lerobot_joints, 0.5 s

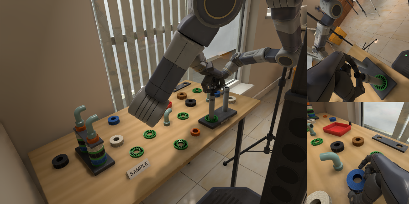R joints 87 33 -83 62 87 -75 -53, 375 -277 17, -30 52 -80, 87 50 0, 43, tips 15 7 120, 15 86 120, 6 43 74, -10 40 66, -21 39 60. L joints 49 34 -106 117 55 -72 -43, 232 -33 155, 7 -5 -100, 34 94 -2, 5, tips 18 -32 107, 19 -59 107, 6 -45 63, -10 -43 56, -22 -42 51. Torso joints 657. Base. Camera -208 634 534, 70 -54 -46, -65 -76 -9
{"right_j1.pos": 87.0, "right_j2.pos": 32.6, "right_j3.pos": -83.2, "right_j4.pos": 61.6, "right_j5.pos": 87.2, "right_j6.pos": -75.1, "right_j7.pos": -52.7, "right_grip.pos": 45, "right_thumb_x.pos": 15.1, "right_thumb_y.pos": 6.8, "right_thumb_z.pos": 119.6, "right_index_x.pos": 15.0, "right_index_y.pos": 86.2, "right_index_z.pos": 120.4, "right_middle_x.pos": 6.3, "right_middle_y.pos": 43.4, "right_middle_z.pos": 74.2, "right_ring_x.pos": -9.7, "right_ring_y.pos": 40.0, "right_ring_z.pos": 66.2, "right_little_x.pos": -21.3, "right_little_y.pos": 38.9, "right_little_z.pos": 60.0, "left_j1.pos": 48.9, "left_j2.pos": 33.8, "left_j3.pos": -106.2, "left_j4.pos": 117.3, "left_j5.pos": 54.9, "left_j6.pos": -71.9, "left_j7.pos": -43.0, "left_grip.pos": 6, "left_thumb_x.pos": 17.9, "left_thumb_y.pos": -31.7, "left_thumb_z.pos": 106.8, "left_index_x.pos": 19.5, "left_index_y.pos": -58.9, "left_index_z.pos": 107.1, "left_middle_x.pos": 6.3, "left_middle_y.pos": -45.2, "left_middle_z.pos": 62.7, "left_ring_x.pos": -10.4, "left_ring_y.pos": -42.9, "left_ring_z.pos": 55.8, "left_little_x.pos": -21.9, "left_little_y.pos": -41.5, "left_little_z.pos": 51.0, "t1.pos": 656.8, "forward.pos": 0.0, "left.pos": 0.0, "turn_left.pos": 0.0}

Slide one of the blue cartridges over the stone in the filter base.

{"right_j1.pos": 86.9, "right_j2.pos": 32.6, "right_j3.pos": -83.1, "right_j4.pos": 61.5, "right_j5.pos": 87.3, "right_j6.pos": -75.1, "right_j7.pos": -52.7, "right_grip.pos": 31, "right_thumb_x.pos": 16.2, "right_thumb_y.pos": 16.3, "right_thumb_z.pos": 114.1, "right_index_x.pos": 15.4, "right_index_y.pos": 77.7, "right_index_z.pos": 115.4, "right_middle_x.pos": 6.3, "right_middle_y.pos": 43.4, "right_middle_z.pos": 72.2, "right_ring_x.pos": -9.7, "right_ring_y.pos": 41.0, "right_ring_z.pos": 64.2, "right_little_x.pos": -21.3, "right_little_y.pos": 38.9, "right_little_z.pos": 58.0, "left_j1.pos": 48.7, "left_j2.pos": 33.7, "left_j3.pos": -106.2, "left_j4.pos": 116.9, "left_j5.pos": 54.8, "left_j6.pos": -71.8, "left_j7.pos": -43.1, "left_grip.pos": 0, "left_thumb_x.pos": 17.7, "left_thumb_y.pos": -36.8, "left_thumb_z.pos": 104.0, "left_index_x.pos": 20.5, "left_index_y.pos": -50.0, "left_index_z.pos": 102.2, "left_middle_x.pos": 6.4, "left_middle_y.pos": -44.6, "left_middle_z.pos": 62.7, "left_ring_x.pos": -10.1, "left_ring_y.pos": -42.4, "left_ring_z.pos": 56.0, "left_little_x.pos": -21.3, "left_little_y.pos": -40.7, "left_little_z.pos": 51.5, "t1.pos": 656.6, "forward.pos": 0.0, "left.pos": -0.1, "turn_left.pos": 0.0}
